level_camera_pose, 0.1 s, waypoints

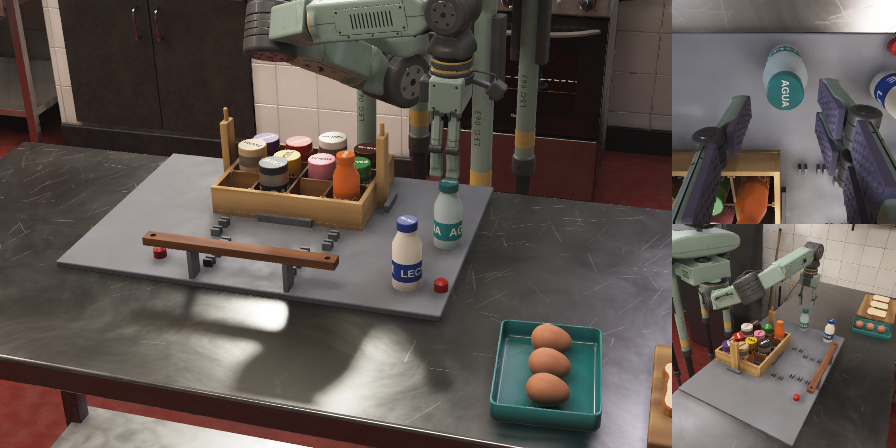R 158 692 1517, -1 100 1, -31 0 -95, 48. Base. Camera 1738, -1 47 88, 100 3 0
R540673629499600501469500405048 B500500500

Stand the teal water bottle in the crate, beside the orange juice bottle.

R540674629500600500469500405048
